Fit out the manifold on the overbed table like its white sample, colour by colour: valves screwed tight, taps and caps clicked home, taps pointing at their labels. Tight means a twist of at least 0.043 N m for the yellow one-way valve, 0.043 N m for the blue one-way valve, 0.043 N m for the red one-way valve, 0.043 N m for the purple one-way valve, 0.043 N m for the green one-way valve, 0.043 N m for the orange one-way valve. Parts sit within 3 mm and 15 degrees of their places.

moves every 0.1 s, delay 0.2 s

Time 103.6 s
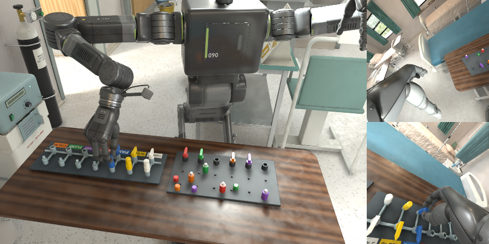C534 R449633403500600500464500407010t516535625i524560625m506559625r490543556l478542551e402572482 L610561437500600500491500600096t515512623i521394624m504394625r487393622l472396602e666557491

R500492499t500491499i500509500m500508500r500498504l500500502
R499487496t500490499i500510500m500510500r500499504l500499503
R496485490i500506500r500498507l501498506
R494489485i500502500
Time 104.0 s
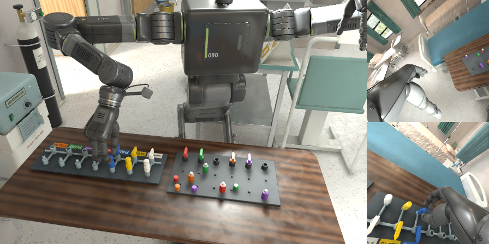C534 R448631402500600500464500407025t516527624i524568625m506567625r490542559l478541553e402571482 L610561437500600500491500600096t515512623i521394624m504394625r487393622l472396602e666557491

R494494485500499500500r500500503l500500503
R496499489r500500502l500500502
R497507495r500500502l500500502
R498513499
